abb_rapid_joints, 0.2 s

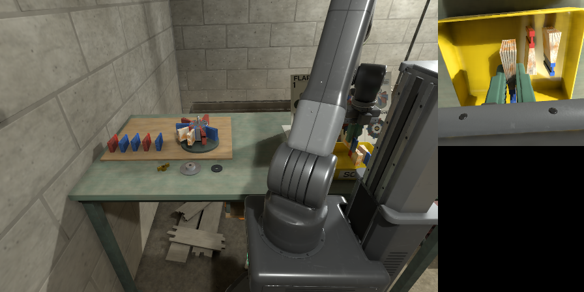R joints 121 35 96 0 48 -33, -229 -347 105, 0 0 -100, -100 -2 0, 11. Torso joints 466. Base. Camera 214 399 558, 4 -84 -54, -100 -3 -3
MoveAbsJ [121.4,35.4,96.3,-0.2,48.1,-32.7], vmax, fine, tool0;
g_MoveTo 10.7;
Set_torso [466.4];
Set_base [0.0,0.0,0.0];

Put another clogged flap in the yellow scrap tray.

MoveAbsJ [121.4,37.3,96.8,-0.2,45.6,-32.6], vmax, fine, tool0;
g_MoveTo 0.0;
Set_base [-0.1,0.1,0.0];
